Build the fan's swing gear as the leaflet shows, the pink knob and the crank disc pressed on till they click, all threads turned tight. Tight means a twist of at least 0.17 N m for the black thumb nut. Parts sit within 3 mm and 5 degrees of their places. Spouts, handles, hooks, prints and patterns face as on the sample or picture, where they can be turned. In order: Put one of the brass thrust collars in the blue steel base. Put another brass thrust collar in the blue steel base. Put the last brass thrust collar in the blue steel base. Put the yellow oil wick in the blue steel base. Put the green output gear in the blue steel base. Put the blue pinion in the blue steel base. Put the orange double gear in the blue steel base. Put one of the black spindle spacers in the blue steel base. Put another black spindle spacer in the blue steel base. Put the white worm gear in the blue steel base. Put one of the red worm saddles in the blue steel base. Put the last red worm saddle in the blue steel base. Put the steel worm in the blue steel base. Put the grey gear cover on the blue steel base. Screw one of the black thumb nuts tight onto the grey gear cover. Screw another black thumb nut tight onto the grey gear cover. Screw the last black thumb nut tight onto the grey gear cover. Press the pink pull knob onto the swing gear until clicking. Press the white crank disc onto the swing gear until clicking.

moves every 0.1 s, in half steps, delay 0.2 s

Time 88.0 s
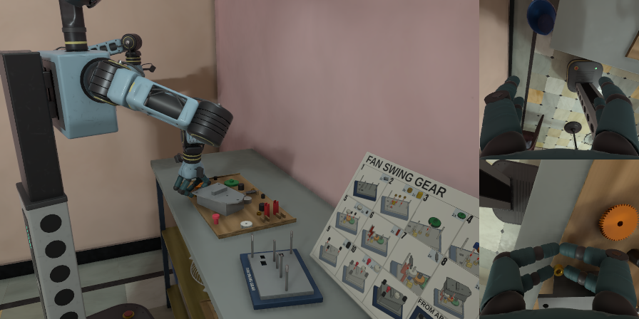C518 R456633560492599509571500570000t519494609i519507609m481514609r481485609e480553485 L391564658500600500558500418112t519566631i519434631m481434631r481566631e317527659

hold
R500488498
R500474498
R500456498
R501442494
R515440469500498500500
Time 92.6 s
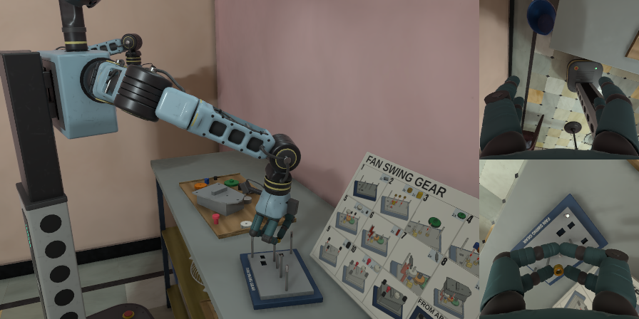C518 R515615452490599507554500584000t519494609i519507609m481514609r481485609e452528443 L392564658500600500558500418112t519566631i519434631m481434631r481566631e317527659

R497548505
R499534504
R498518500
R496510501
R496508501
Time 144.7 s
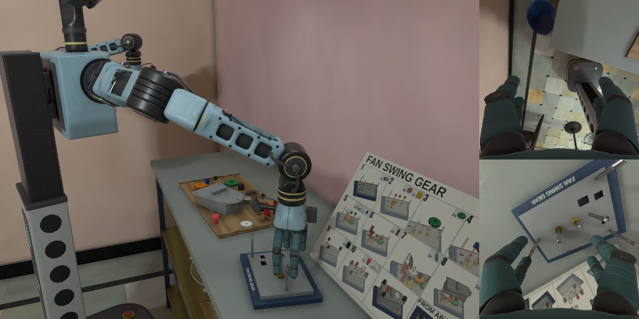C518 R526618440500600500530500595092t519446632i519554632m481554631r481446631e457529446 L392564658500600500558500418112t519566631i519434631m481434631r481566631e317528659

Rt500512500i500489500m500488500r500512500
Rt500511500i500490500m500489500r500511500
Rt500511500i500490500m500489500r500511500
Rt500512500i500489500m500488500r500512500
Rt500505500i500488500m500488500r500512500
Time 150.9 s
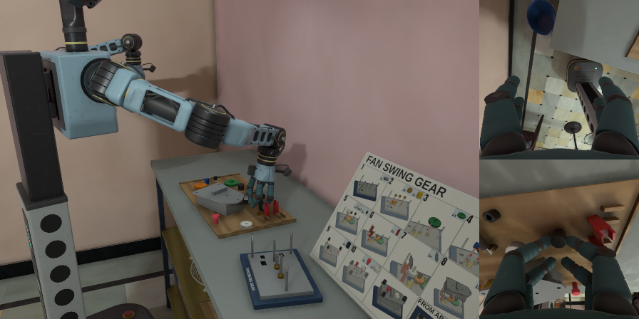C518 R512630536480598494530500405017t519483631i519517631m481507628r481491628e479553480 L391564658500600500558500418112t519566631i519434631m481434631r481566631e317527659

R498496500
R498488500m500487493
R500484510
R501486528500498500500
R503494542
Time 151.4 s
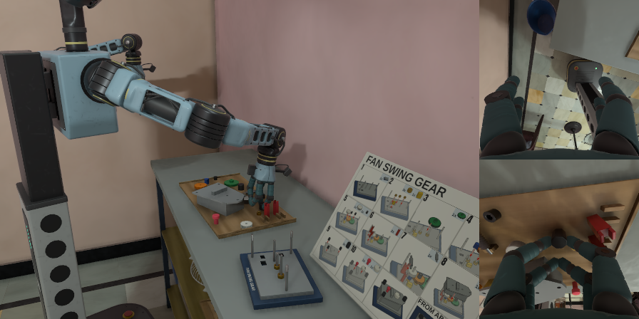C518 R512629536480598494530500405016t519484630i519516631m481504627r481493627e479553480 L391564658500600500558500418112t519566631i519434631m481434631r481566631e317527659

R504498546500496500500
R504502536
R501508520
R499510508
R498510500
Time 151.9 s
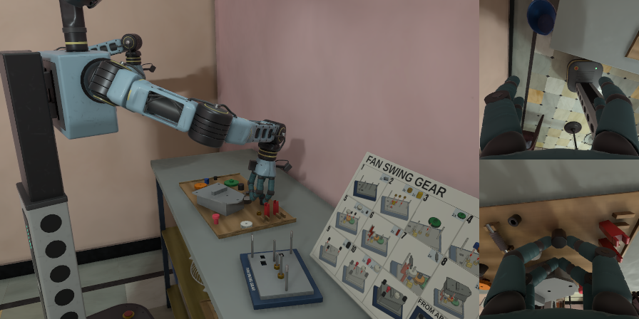C518 R512628543480598493532500405016t519484630i519516631m481504627r481493627e480554486 L391564658500600500558500418112t519566631i519434631m481434631r481566631e317527659

R498506498
R498504498
hold
hold
hold
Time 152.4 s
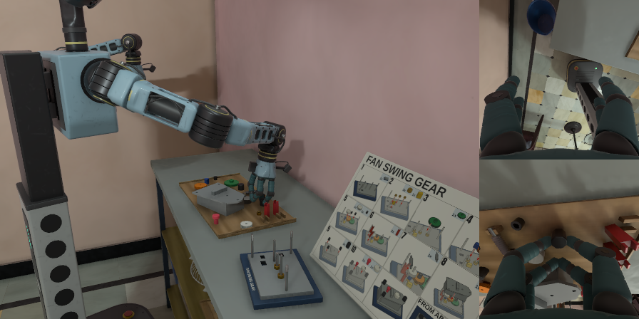C518 R512630544480598493532500405016t519484630i519516631m481504627r481493627e480555488 L391564658500600500558500418112t519566631i519434631m481434631r481566631e317527659

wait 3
Rt500508498i500487495m500494497r500507497
Rt500501500i500501500m500501500r500501500
Rt500498500i500502500m500502500r500498500
Rt500496500i500504500m500504500r500496500
Rt500493500i500505500m500511501r500490501
Rt500493501i500505500m500513503r500489503
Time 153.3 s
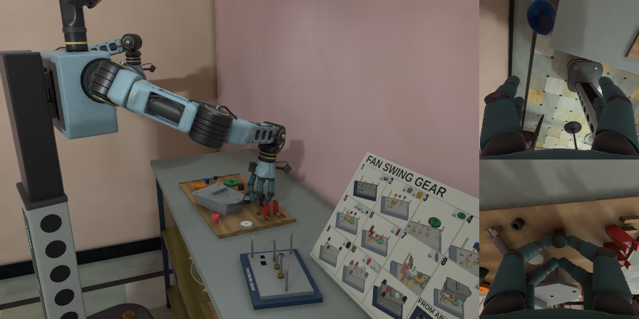C518 R512630544480598493532500405020t519483630i519519631m481506628r481492628e480555488 L391564658500600500558500418112t519566631i519434631m481434631r481566631e317527659

Rt500498501i500503500m500512503r500490503
Ri500501500m500508502r500493502
R500496498t500501500m500505501r500495501
R500490498m500503501
R500480498
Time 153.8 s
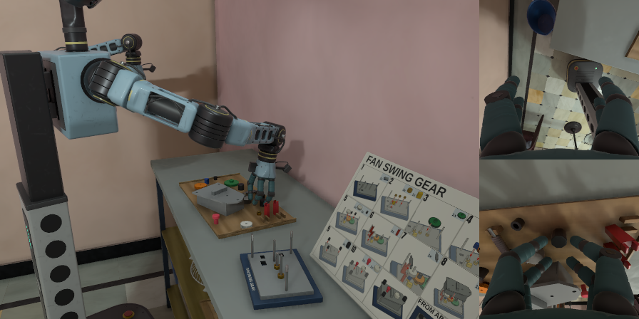C518 R512630544480598493532500405031t519476631i519524631m481519630r481481630e480555488 L391564658500600500558500418112t519566631i519434631m481434631r481566631e317527659

R498472498
R498472498m500501500r500499500
R498476498
R498484498
hold
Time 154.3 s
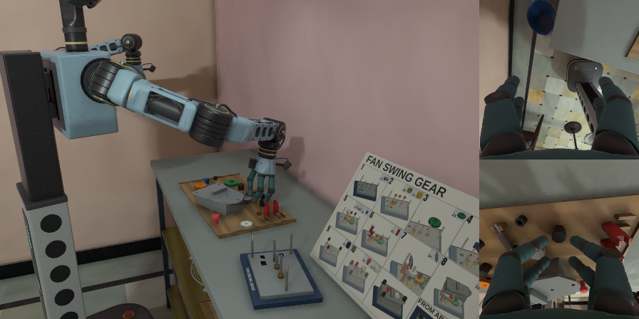C518 R512626544480598493532500405031t519477631i519524631m481523631r481477631e481554487 L391564658500600500558500418112t519566631i519434631m481434631r481566631e317527659

hold
hold
R500498500
hold
hold
R498486498
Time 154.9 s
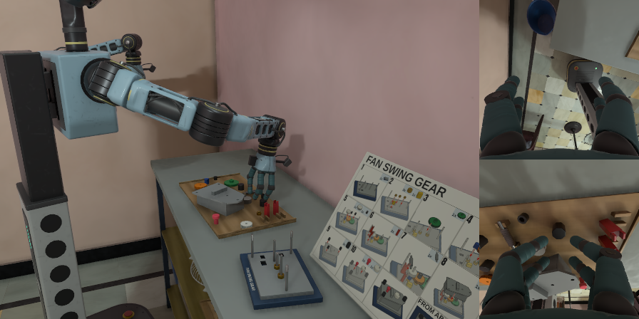C518 R512624544480598493532500405031t519477631i519524631m481523631r481477631e481553486 L391564658500600500558500418112t519566631i519434631m481434631r481566631e317527659

R498476498
R498466498
R498464498
R498474498
R500484498
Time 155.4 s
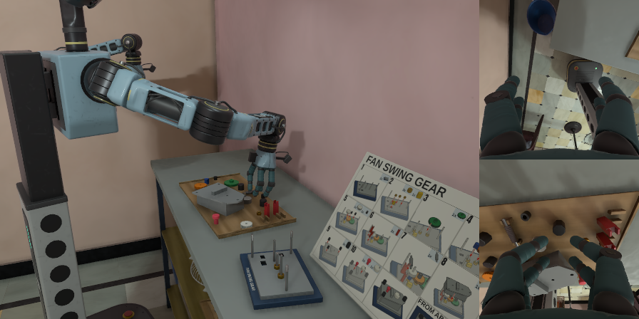C518 R512621544480598494532500405031t519477631i519524631m481523631r481477631e481552486 L391564658500600500558500418112t519566631i519434631m481434631r481566631e317527659

hold
hold
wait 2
Rt500494502i500506502m500506502r500494502
R498500498t500480504i500520504m500520504r500480504
Rt500467502i500533502m500534502r500466502
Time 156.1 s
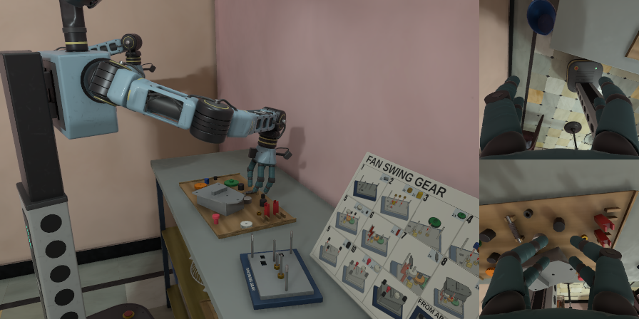C518 R513618544480598493532500405031t519477631i519524631m481523631r481477631e481551485 L391564658500600500558500418112t519566631i519434631m481434631r481566631e317527659

Rt500465498i500536498m500536498r500464498
Rm500526496r500474496
Rt500489497
hold
hold
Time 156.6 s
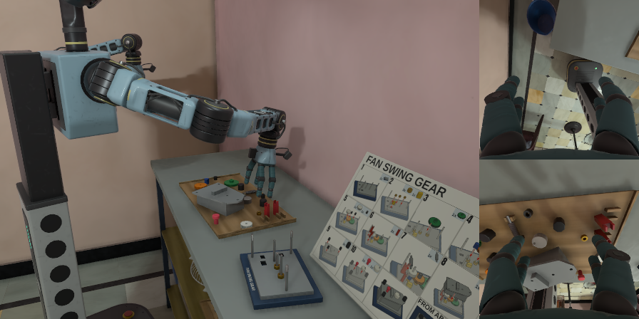C518 R512618544480598493532500405107t519438633i519560633m481560633r481440633e481551485 L391564658500600500558500418112t519566631i519434631m481434631r481566631e317527659

Rt500505500i500495500m500495500r500506500
Rt500512500i500489500m500488500r500512500
Ri500489500r500512500
Rt500510499i500490499m500489499r500511499
Rt500510499i500490499m500489499r500511499
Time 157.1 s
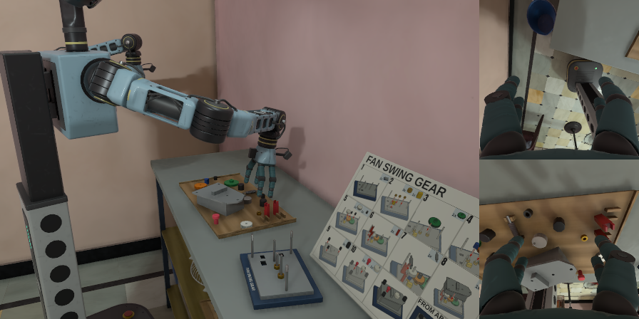C518 R512618544480598493532500405099t519443632i519558632m481558632r481442631e481551485 L391564658500600500558500418112t519566631i519434631m481434631r481566631e317527659

Rt500511496i500489498m500489497r500512495
Rt500512488i500488491m500488489r500513488
Rt500517483i500486486m500483483r500517483
Rt500514485i500485483m500485484r500514485
Rt500511490i500488487m500488488r500511489
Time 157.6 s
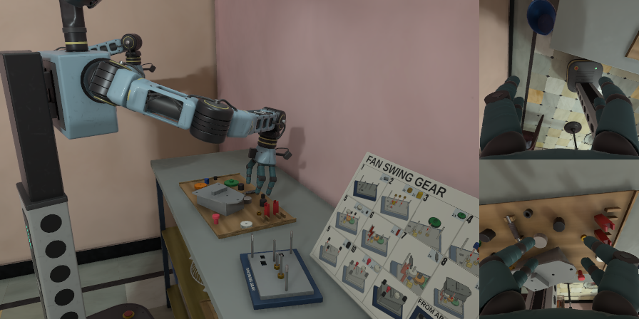C518 R512618544480598493532500405064t519461624i519541627m481541626r481461624e481551485 L391564658500600500558500418112t519566631i519434631m481434631r481566631e317527659

Rt500509494i500491490m500491492r500509493
Rt500508497i500491495m500492496r500508496
Rt500503499i500491497m500492498r500507498
Rt500504499i500497498m500498499
Ri500496499m500497499
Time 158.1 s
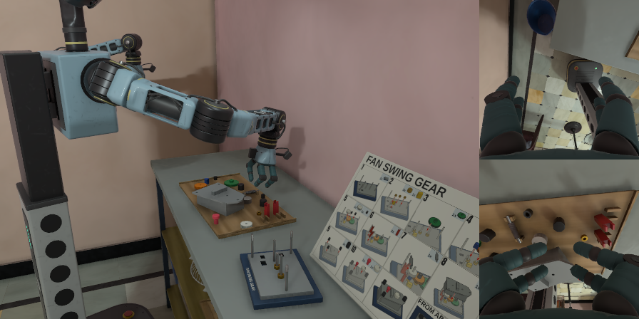C518 R512618544480598493532500405029t519479610i519524610m481523610r481478610e481551485 L391564658500600500558500418112t519566631i519434631m481434631r481566631e317527659

Rt500503499i500496498m500496498r500503498
R500498498500498498500t500501500i500499500m500499500r500501500
R506500499500488498500i500499500m500499500
R514502502501474496500
R527504503503448493500e508494521
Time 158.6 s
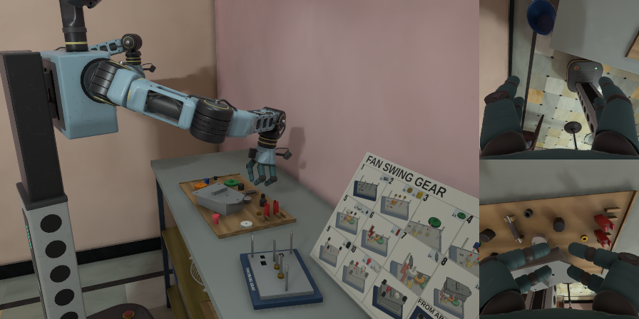C518 R513618544481598493533500405021t519482609i519519609m481519609r481482609e481551485 L391564658500600500558500418112t519566631i519434631m481434631r481566631e317527659

R537506504506424491500e508492521
R539508501508406488500e507492515
R536510498510396490500e503494504
R527510493512390490500e501496492
R516512489515388491500e496496476
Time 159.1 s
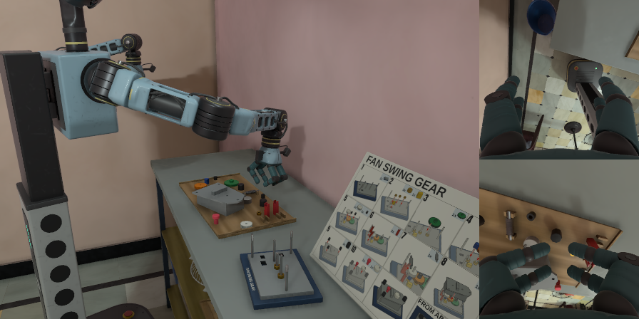C518 R519620545489599490569500428021t519482609i519519609m481519609r481481609e482550488 L391564658500600500558500418112t519566631i519434631m481434631r481566631e317528659

R505512485515388493500e492494465
R493514483516388497500
R484516476516386499500
R474516470516386501500
R463518464515386505500
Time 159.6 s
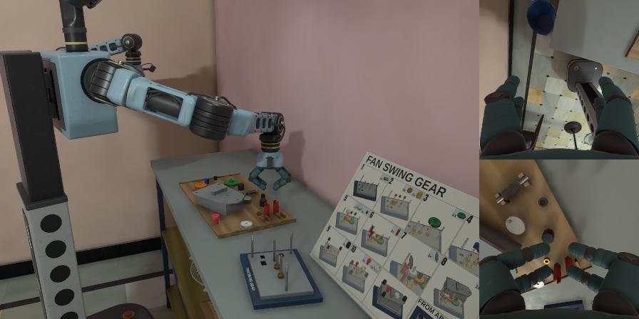C518 R521622543500600496600500496021t519482609i519519609m481519609r481481609e481549483 L391564658500600500558500418112t519566631i519434631m481434631r481566631e317528659

R454520459516388507500
R448524456514392510500
R446528457512398510500
R453530462508418509500
R465530472505440507500
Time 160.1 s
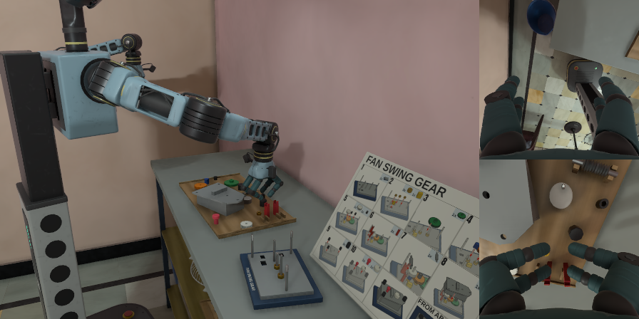C518 R515626537496600505579500562021t519482609i519519609m481519609r481481609e477548472 L391564658500600500558500418112t519566631i519434631m481434631r481566631e317528659

R477522482503466506500
hold
hold
R498500498500498500500
hold
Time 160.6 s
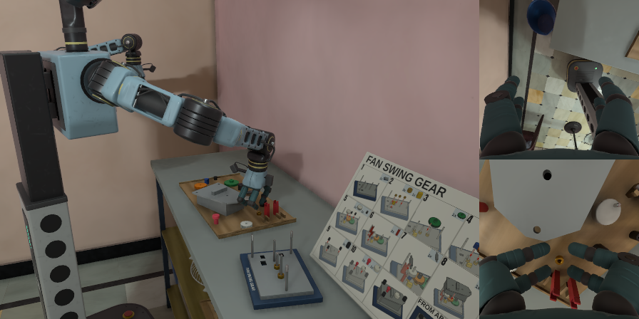C518 R508631531490599506548500588021t519482609i519519609m481519609r481481609e475548468 L391564658500600500558500418112t519566631i519434631m481434631r481566631e317528659

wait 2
R500510500
R500524500
R500534500e507508515
R500534500
R500528498
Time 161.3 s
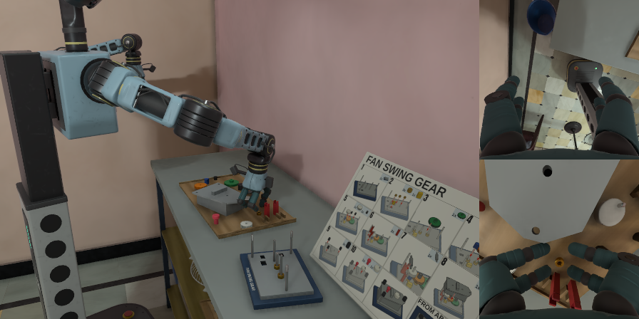C518 R508633531489599506547500588021t519482609i519519609m481519609r481481609e475549469 L391564658500600500558500418112t519566631i519434631m481434631r481566631e317528659

R498520498
hold
hold
hold
hold
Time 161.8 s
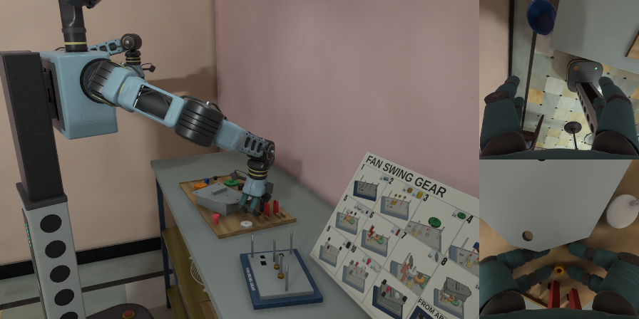C518 R508637531490599506547500588021t519482609i519519609m481519609r481482608e476550470 L391564658500600500558500418112t519566631i519434631m481434631r481566631e317528659

Rm500500501
Rt500505500i500495500m500496501r500504501
hold
Rt500505500i500495500m500496501
Rt500505500i500495500m500496501r500504501
Rt500505500i500495500m500496501r500504501
Rt500505500i500495500m500496501r500504501
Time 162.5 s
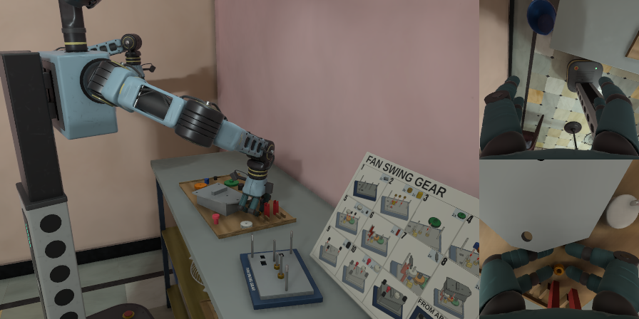C518 R508637531490599506547500588013t519486609i519515609m481517608r481484608e476550471 L391564658500600500558500418112t519566631i519434631m481434631r481566631e317528659

Rt500505500i500495500m500500501r500500501
Rt500505500i500495500
Ri500495500m500501500r500499500
Rt500500499i500500499m500498500r500502500
Rm500498500r500502500
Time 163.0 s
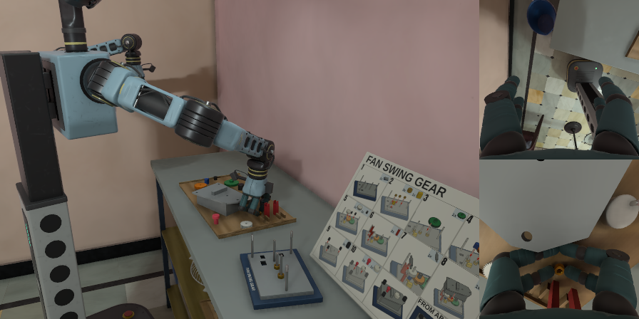C518 R508637531490599506547500588000t519494610i519507609m481515608r481486608e476550470 L391564658500600500558500418112t519566631i519434631m481434631r481566631e317528659

Ri500500498
R500502498
R500498498
R500492498
R498482498
R498476498
R498472498
R498476498
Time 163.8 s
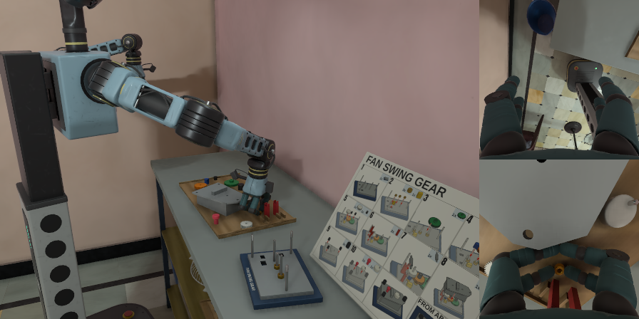C518 R508637531490599506547500588000t519494609i519508608m481514609r481486609e476549470 L392564658500600500558500418112t519566631i519434631m481434631r481566631e317528659

hold
hold
hold
hold
R498488498
R498476498
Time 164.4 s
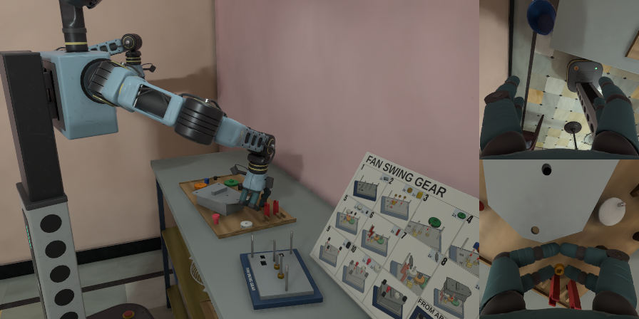C518 R508633531490599506547500588000t519494609i519508608m481514609r481486609e475548469 L391564658500600500558500418112t519566631i519434631m481434631r481566631e317528659

R499460492
R501448482
R503442449
R508444415500502500500
R508454385
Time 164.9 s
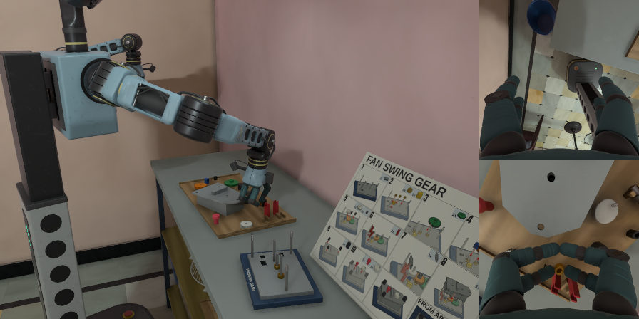C518 R508628530490599506547500588000t519494609i519508608m481514609r481486609e475546467 L391564658500600500558500418112t519566631i519434631m481434631r481566631e317528659

R509464368
R510472360498502502500
R510478358498504502500
R510482358
R512486358
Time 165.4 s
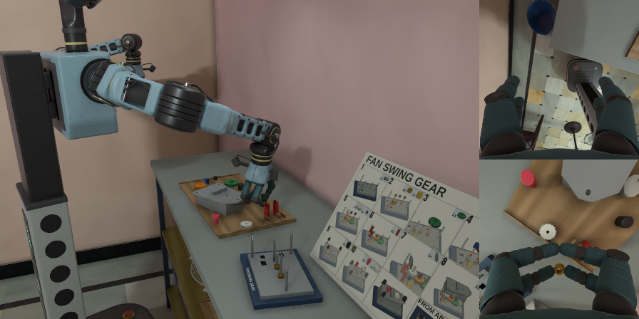C518 R510619509490599506548499588000t519494609i519508608m481514609r481486609e466536454 L391564658500600500558500418112t519566631i519434631m481434631r481566631e317528659

R511488356500502500500
R511492356
R510494360500504500500
R510498370
R506502395
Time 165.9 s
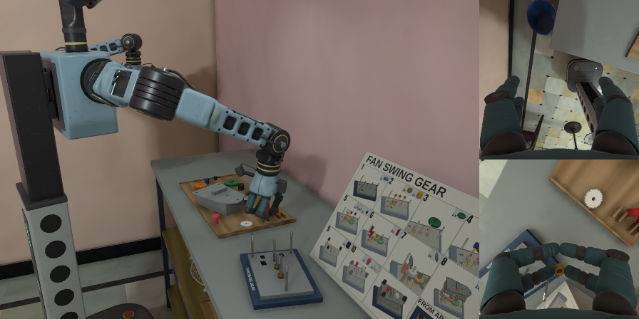C518 R512616484489599506550500587000t519494609i519508608m481514609r481486609e457528446 L391564658500600500558500418112t519566631i519434631m481434631r481566631e317528659

R505504422
R500504455498500498500
hold
R499500492
hold
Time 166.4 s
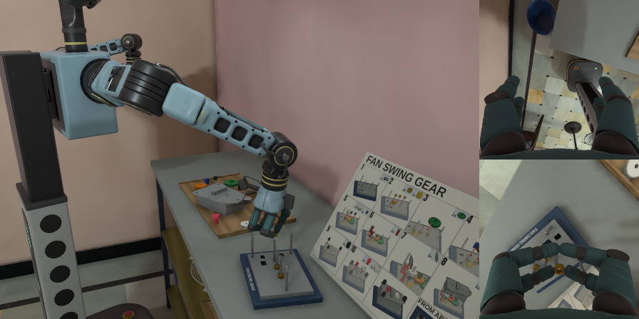C518 R514617461489599507551500586000t519494609i519508608m481514609r481486609e454526444 L392564658500600500558500418112t519566631i519434631m481434631r481566631e317528659

hold
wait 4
R496498503
hold
hold
hold
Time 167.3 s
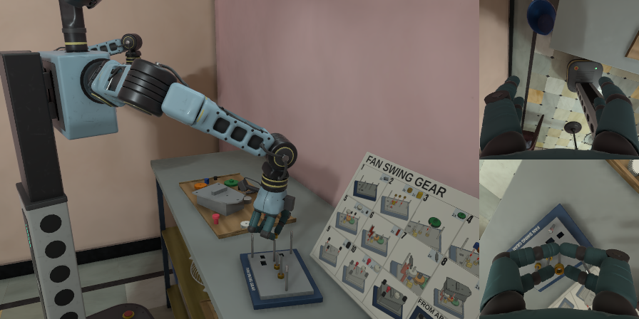C518 R514617460490599506551500586000t519494609i519508608m481514609r481486609e454525444 L392564658500600500558500418112t519566631i519434631m481434631r481566631e317528659

R498502498
R498506498
R498508498
R498508498
R498506500
R498506500
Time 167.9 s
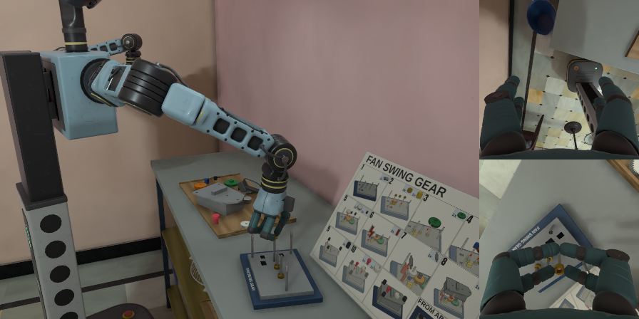C518 R514618460490599506551500586000t519494609i519508608m481514609r481486609e454526444 L392564658500600500558500418112t519566631i519434631m481434631r481566631e317528659

R498506500
R498508500
hold
hold
hold
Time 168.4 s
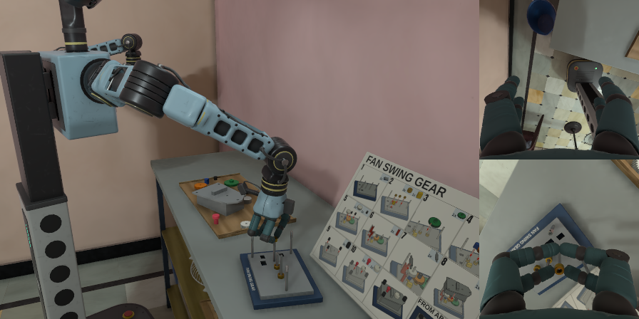C518 R514619460490599506551500586000t519494609i519508608m481514609r481486609e455526445 L392564658500600500558500418112t519566631i519434631m481434631r481566631e317528659

hold
R498512498
R498526498
R498544498
R498554500
R498554500
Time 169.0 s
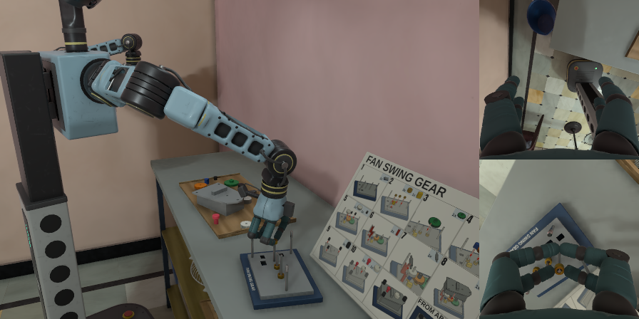C518 R514622460490599506551500586000t519494609i519508608m481514609r481486609e456527445 L391564658500600500558500418112t519566631i519434631m481434631r481566631e317528659

R498548500
R498536498
R496524501
R498512498
hold
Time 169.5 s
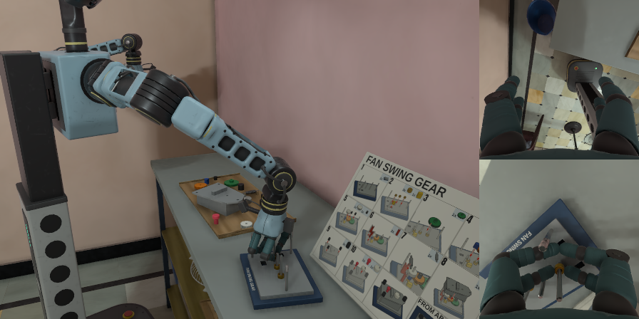C518 R514632460489599506551500586000t519494609i519508608m481514609r481486609e459531447 L392564658500600500558500418112t519566631i519434631m481434631r481566631e317528659

R498502500
R498500500
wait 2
Rt500499500i500501500m500499499r500501499
Rt500493501i500506501m500502500r500497500
Rt500488501i500511501m500506500r500494500
Rt500487500i500512500m500507500r500493500
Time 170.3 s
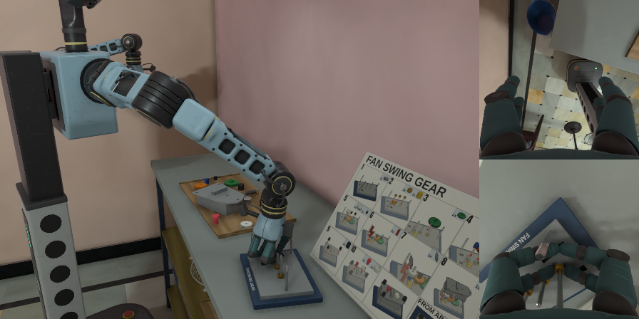C518 R514633460490599506551500586000t519493609i519508608m481514609r481486609e460532448 L391564658500600500558500418112t519566631i519434631m481434631r481566631e317528659

Rm500506501r500494501
Rm500505501r500495501
Rt500499500i500502500
Rm500503501r500497501
R498494500
R498482500
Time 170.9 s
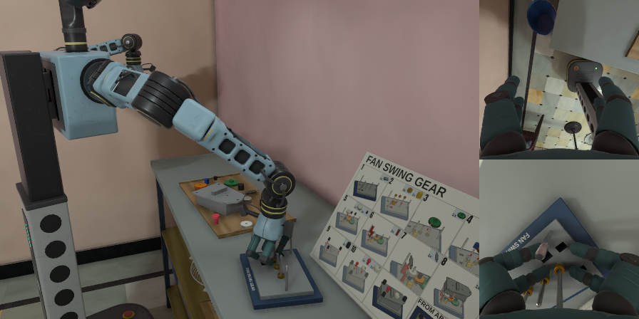C518 R514633460490599506551500586026t519479609i519521609m481522609r481478609e460532448 L391564658500600500558500418112t519566631i519434631m481434631r481566631e317528659

R498462500m500500501r500500501
R498440498m500499500r500501500
R498424500m500498499r500502499
R498416500e470472481
R498420500m500499500e473482482
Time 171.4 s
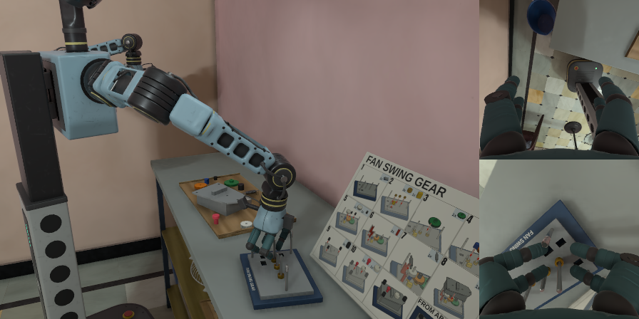C518 R514627460490599506551500586026t519479609i519521609m481523610r481477610e458530446 L392564658500600500558500418112t519566631i519434631m481434631r481566631e317528659

R498434500e475486486
R498454500
R498474498
hold
hold
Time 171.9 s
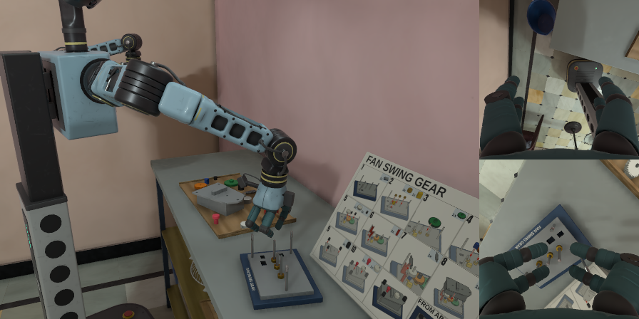C518 R514614460490599506551500586026t519479609i519521609m481521609r481479609e453525443 L391564658500600500558500418112t519566631i519434631m481434631r481566631e317528659

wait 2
Rt500498503i500502503m500501503r500499503
Rt500489513i500511513m500511513r500489513
Rt500475520i500527521m500527520r500473521
Rt500462518i500538519m500538518r500462519
Rt500468509i500533510m500533510r500467510
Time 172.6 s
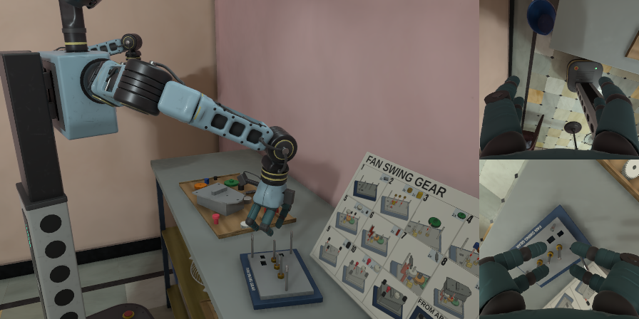C518 R514613460490599506551500586032t519475614i519524613m481524614r481476613e452525443 L392564658500600500558500418112t519566631i519434631m481434631r481566631e317528659

Ri500522502m500522502r500478502
Rt500493499m500510500
Rr500496500
Ri500501500
Rt500512500i500487500m500488500r500513500
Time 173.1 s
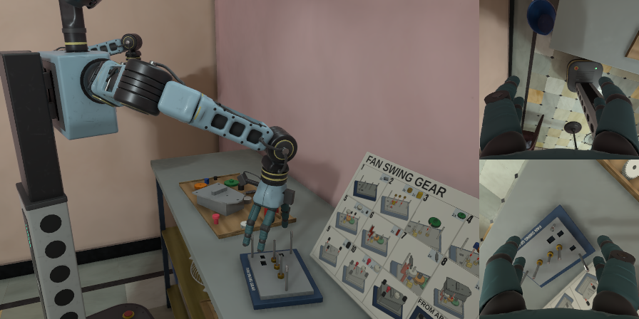C518 R514613460490599506551500586112t519435631i519564631m481564631r481436631e452525443 L392564658500600500558500418112t519566631i519434631m481434631r481566631e317528659

Ri500487500r500512500
Rt500511500i500489500m500489500r500511500
Rt500511499i500489499m500490499r500510499
Rt500511500i500489500m500489500r500511500
Rt500511500i500488500m500489500r500511500
Rt500512500i500488500m500489500r500512500
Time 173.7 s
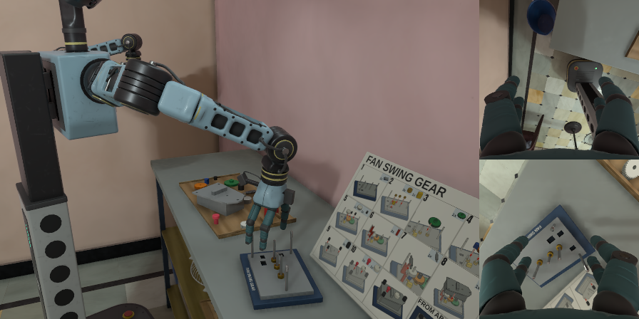C518 R514613460490599506551500586087t519449631i519552631m481553631r481447631e452525443 L392564658500600500558500418112t519566631i519434631m481434631r481566631e317528659

Rt500512500i500488500m500489500r500511500
Rt500512500i500488500m500489500r500511500
Rt500512500i500488500m500489500r500512500
Rt500511500i500488500m500488500r500512500
Rt500505500i500490500m500488500r500512500
